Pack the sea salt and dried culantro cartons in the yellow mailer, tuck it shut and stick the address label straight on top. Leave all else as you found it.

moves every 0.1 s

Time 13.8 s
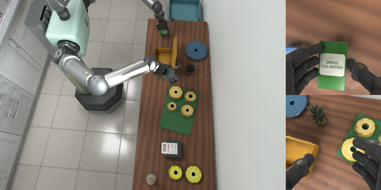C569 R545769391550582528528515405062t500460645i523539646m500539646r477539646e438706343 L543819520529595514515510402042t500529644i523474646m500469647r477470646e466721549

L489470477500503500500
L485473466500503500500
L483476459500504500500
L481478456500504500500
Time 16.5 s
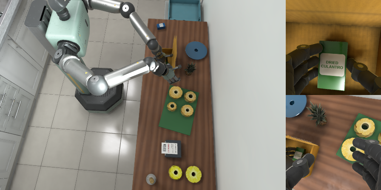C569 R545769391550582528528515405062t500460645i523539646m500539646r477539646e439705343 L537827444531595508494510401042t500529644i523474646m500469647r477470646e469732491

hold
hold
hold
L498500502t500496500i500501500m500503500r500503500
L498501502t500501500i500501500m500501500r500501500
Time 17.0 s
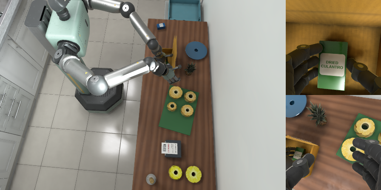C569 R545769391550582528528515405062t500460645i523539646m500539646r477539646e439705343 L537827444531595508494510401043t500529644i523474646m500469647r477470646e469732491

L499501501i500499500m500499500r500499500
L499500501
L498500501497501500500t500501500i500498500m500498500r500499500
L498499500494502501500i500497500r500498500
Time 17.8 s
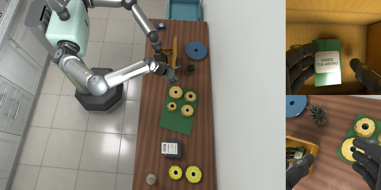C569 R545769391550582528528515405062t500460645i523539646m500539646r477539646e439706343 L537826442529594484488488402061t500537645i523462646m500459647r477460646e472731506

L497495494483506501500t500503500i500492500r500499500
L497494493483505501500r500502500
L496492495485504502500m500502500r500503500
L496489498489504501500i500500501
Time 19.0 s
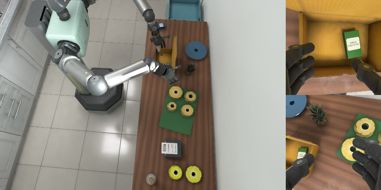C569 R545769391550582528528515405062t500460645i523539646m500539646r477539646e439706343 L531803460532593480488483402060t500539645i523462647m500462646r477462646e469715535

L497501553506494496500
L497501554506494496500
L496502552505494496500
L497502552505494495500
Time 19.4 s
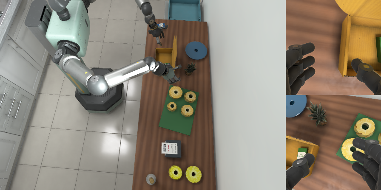C569 R545769391550582528528515405062t500460645i523539646m500539646r477539646e438706343 L530804486540591492497492400060t500539645i523462647m500462646r477462646e464714550

L497502552505494495500
L497502553506494496500e487498525
L496502553506494496500e486498524
L497501553506493495500
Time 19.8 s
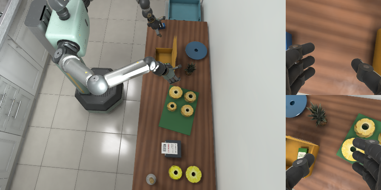C569 R545769391550582528528515405062t500460645i523539646m500539646r477539646e439705343 L530805510547588503506500400060t500539645i523462647m500462646r477462646e457713562

L497502553505493495500
L497502552505494495500
L497502550505494496500
L497501546505495496500
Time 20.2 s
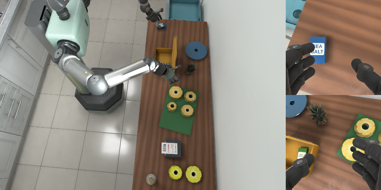C569 R545769391550582528528515405062t500460645i523539646m500539646r477539646e439705343 L529806530551585513515506401060t500539645i523462647m500462646r477462646e449716574

L498500534504496497500
L498500521503497498500e495500505
L499500510e499497500
Le501500499
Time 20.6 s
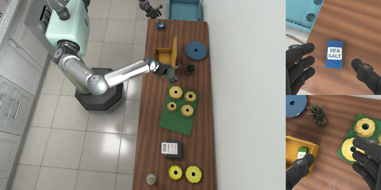C569 R545769391550582528528515405062t500460645i523539646m500539646r477539646e439705343 L529807541553583519519510402060t500539645i523462647m500462646r477462646e446716578

hold
hold
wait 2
L499499499
L499499498
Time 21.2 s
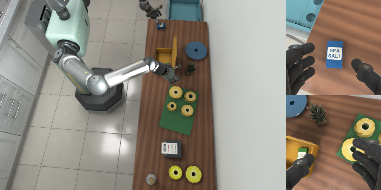C569 R545769391550582528528515405062t500460645i523539646m500539646r477539646e439705343 L529807540553583519519510402060t500539645i523462647m500462646r477462646e446716578

hold
hold
hold
L501504501
L505509502
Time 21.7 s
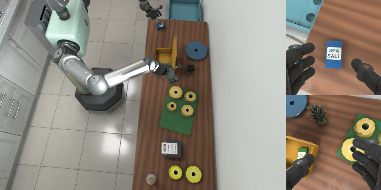C569 R545769391550582528528515405062t500460645i523539646m500539646r477539646e439705343 L530808540553583519519510402060t500539645i523462647m500462646r477462646e446717578

L509517503e507516497
L512523503e509521496
L509526503
L507523502
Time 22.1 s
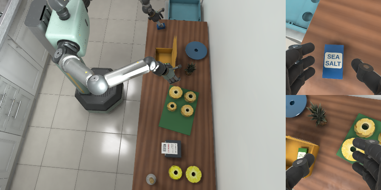C569 R545769391550582528528515405062t500460645i523539646m500539646r477539646e439705343 L534817542553583519520510402060t500539645i523462647m500462646r477462646e449723576

L504520501
L501517501
L500512500
L500507500
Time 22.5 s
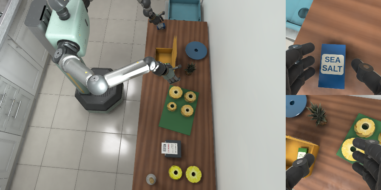C569 R545769391550582528528515405062t500460645i523539646m500539646r477539646e439705343 L536825542553583519520510402060t500539645i523462647m500462646r477462646e451727575

L500502500
hold
hold
L499500500t500498500i500502500m500502500r500502500
L499501499t500495500i500505500m500505500r500505500
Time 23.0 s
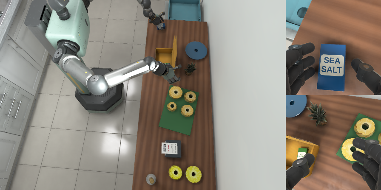C569 R545769391550582528528515405062t500460645i523539646m500539646r477539646e439705343 L536826542553583519519510402059t500539645i523462647m500462646r477462646e451728575

Lt500492500i500509500m500508500r500508500
L499499500t500489500i500511500m500511500r500511500
Lt500498500i500501500m500501500r500501500
Lt500495499i500502499m500502500r500503499
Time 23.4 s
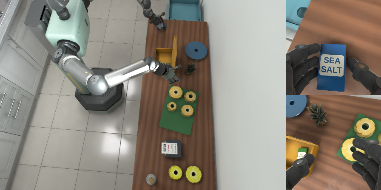C569 R545769391550582528528515405062t500460645i523539646m500539646r477539646e439705343 L536826542553583519519510402043t500531645i523471647m500470646r477471647e451728575

Lt500491498i500504499m500505499r500504499
Lt500490498i500506499r500506499
Lt500501501i500500501m500500501r500500501
Li500501501r500498501
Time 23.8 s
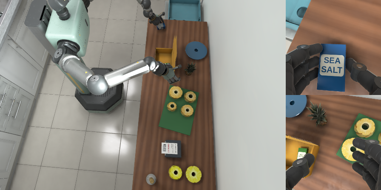C569 R545769391550582528528515405062t500460645i523539646m500539646r477539646e439705343 L536826542553583519519510402039t500527644i523474646m500471646r477472646e451728575

Lt500499500m500501500r500501500
Lt500494499i500503499m500503499r500503499
Lt500490498i500504499m500506499r500506499
Lr500505499
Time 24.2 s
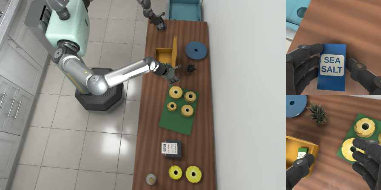C569 R545769391550582528528515405062t500460645i523539646m500539646r477539646e439705343 L536826542553583519519510402039t500527645i523475646m500471646r477472646e451728575

Lt500491498i500503499m500506499r500505499
Li500503499r500505499
Lm500506499
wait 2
L499494500
L499488500
L499479498
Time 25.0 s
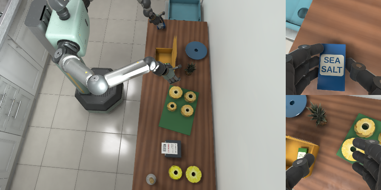C569 R545769391550582528528515405062t500460645i523539646m500539646r477539646e439705343 L536824542553583519520510402038t500526645i523476646m500471647r477473646e451727575

L499472494
L499470484500501500500
L499471473500502500500
L500476462500503500500
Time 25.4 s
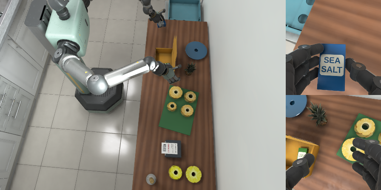C569 R545769391550582527528515405062t500460645i523539646m500539646r477539646e439705343 L536814537554583518518509402038t500526645i523476646m500471647r477473646e451722573

L500479455500504500500e519487473
L500480449500504500500
L500481449501504500500
L499483449500504500500
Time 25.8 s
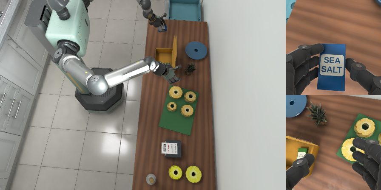C569 R545769391550582528528515405062t500460645i523539646m500539646r477539646e439705343 L536805517555582515513509401038t500526645i523476646m500471647r477473646e459716561

L499484449500504500500
L500489449500504500500
L500494448500505500500
L499500448500505500500e515500457
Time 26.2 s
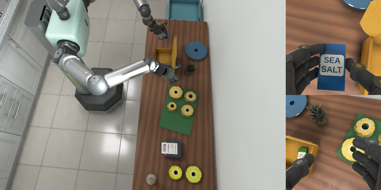C569 R545769391550582528528515405062t500460645i523539646m500539646r477539646e439705343 L536800491555583511505510401038t500526645i523476646m500471647r477473646e466714545

L499503449500504500500
L500504447500504499500
L500505448499504499500
L501509453499504500500
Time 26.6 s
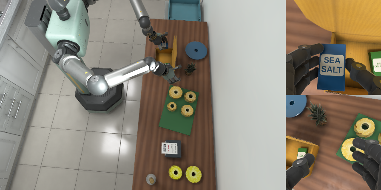C569 R545769391550582528528515405062t500460645i523539646m500539646r477539646e439705343 L536802468556582508500510400038t500526645i523476646m500471647r477473646e470716527

L502514459500504500500
L503522471
L504530483
L503533493499501499500
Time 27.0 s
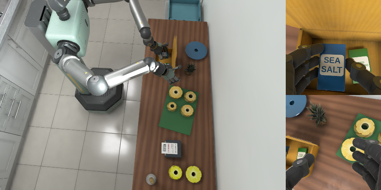C569 R545769390550582528528515405062t500460645i523539646m500539646r477539646e439705343 L538812454556583506496510401038t500526645i523476646m500471647r477473646e472723513

L502532499
L500524502
L499516501500500500500
L498509501
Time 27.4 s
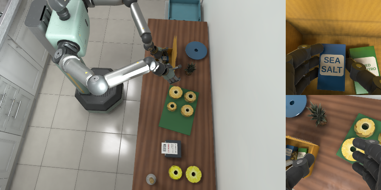C569 R545769391550582528528515405062t500460645i523539646m500539646r477539646e439705343 L539824454556582505496510401038t500526645i523476646m500471647r477473646e472730511

L498504501
L499501501
hold
hold
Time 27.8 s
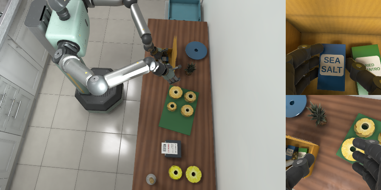C569 R545769391550582528528515405062t500460645i523539646m500539646r477539646e438705343 L538825454556582505495510401038t500526645i523476646m500471647r477473646e472731511

hold
hold
hold
L499498502
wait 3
L498500501t500496499i500502500m500503500r500503500
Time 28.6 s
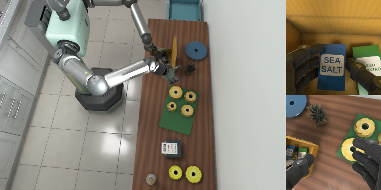C569 R545769391550582528528515405062t500460645i523539646m500539646r477539646e439705343 L539825454556582505495510401038t500526645i523476646m500471647r477473646e473731511

L499501501t500501500i500501500m500501500r500501500
L499501501i500499500m500499500r500499500
L499499501t500501500
L499495500t500501500i500498500m500499500r500499500
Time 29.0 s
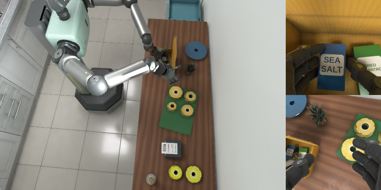C569 R545769391550582528528515405062t500460645i523539646m500539646r477539646e439705343 L538826454556582505495510401041t500528645i523475646m500470647r477471647e472731511

L499489500t500501500i500498500m500499500r500498500
L498479500t500505500i500494500m500495500r500495500
L497470500t500509500i500490500m500492500r500492500
L494463501500501500500t500511500i500489500m500490500r500490500
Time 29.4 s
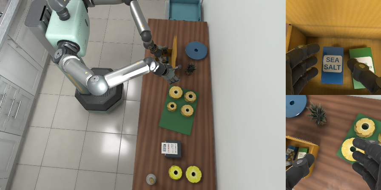C569 R545769391550582528528515405062t500460645i523539646m500539646r477539646e439705343 L538816453556582505495510401051t500533645i523468646m500464647r477466647e472726512

L493458503499503500500t500509500i500491500m500494500r500493500
L492459508497506500500m500498500r500497500
L491461514496509500500
R499498505500499499500 L492466521495513500500
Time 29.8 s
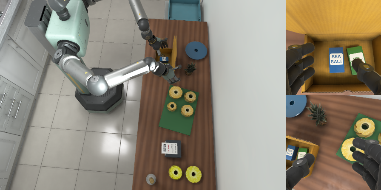C569 R545769391550582528528515405062t500460645i523539646m500539646r477539646e439705343 L535798457557582495484505401062t500540645i523461646m500461647r477461647e471716524

R500498508501497499500 L494468525494516499500
R502498512501495498500 L498470525493517499500e482490558
R503499516501492497500 L503471524492517499500e480494553
R505498521502490497500 L510474521493517500500
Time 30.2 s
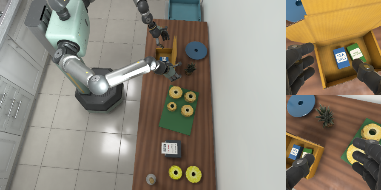C569 R546769396550580533536515408062t500460645i523539646m500539646r477539646e440706343 L535787466555580475463497407062t500540645i523461646m500461647r477461647e463711549

R506497525503488496500 L516476519493517500500
R508498529503486495500 L522475519492517499500
R508499531503486495500 L523476519493517499500
R508499529503489496500 L524479517494516499500
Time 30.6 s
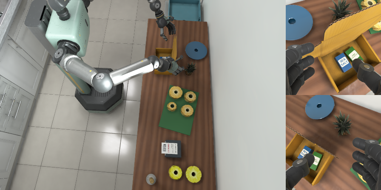C569 R551768409547575547556516418062t500460645i523539646m500539646r477539646e444708347 L545775475545575452438488422062t500540645i523461646m500461647r477461647e458712561

R507500526502491496500 L525481515494514499500
R505502520502493497500 L525486510496509499500
R504502515501496498500 L524491504498505499500
R502502510 L518496500499502500500
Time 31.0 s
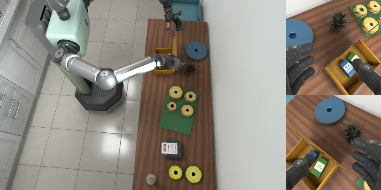C569 R554770418545572552563515424062t500460645i523539646m500539646r477539646e448710352 L556770478539572443429485432062t500540645i523461646m500461647r477461647e459713558

R501500506 L511499500e508498485
R500499502501500500500 L504499500
L500498500
hold
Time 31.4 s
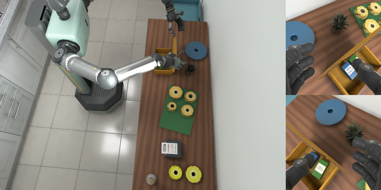C569 R554770419545572553563516424062t500460645i523539646m500539646r477539646e449711353 L558770478539572443429484431062t500540645i523461646m500461647r477461647e461712555

hold
hold
L499499500
hold
R498500499
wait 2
